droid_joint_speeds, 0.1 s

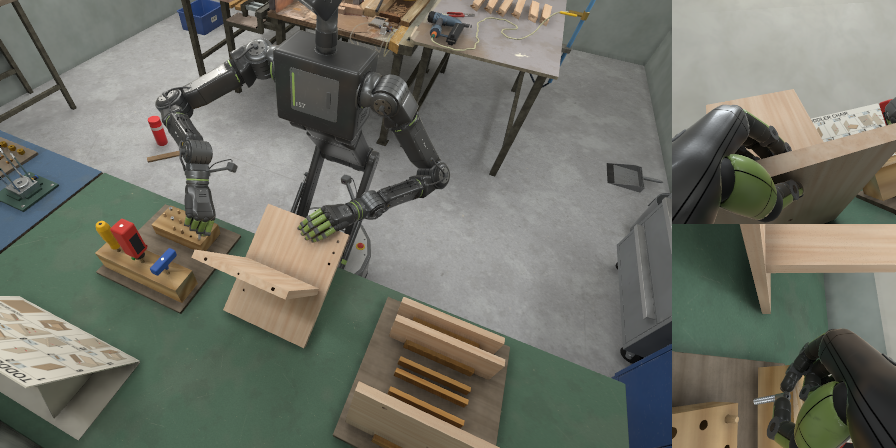R joints 65 40 -68 101 46 -60 -2, 572 -127 923, 37 -24 -89, 57 82 2, 0, tips 18 35 106, 19 56 107, 6 44 67, -10 42 60, -21 40 54. L joints -9 39 -11 124 46 -4 10, 459 155 968, 65 -61 -45, -56 1 -83, 11, tips 16 -32 124, 22 -58 125, 4 -59 125, -13 -59 122, -28 -58 110. Torso joints 413. Base. Camera 1030 462 1778, -60 -23 -77, -41 91 6

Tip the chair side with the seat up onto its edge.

[0.01, -0.30, -0.20, 0.09, -0.68, -0.07, -0.02, 1.00, 0.000, 0.000, 0.000, 0.000, 0.000, 0.000, 0.000, 0.000, 0.000, 0.000, 0.000, 0.000, 0.000, 0.000, 0.000, 0.88, -0.33, 0.25, -0.05, -0.05, -1.60, 0.60, 1.00, 0.000, 0.000, 0.000, 0.000, 0.000, 0.000, 0.000, 0.000, 0.000, 0.000, 0.000, 0.000, 0.000, 0.000, 0.000, 0.000, 0.000, 0.000, 0.00]
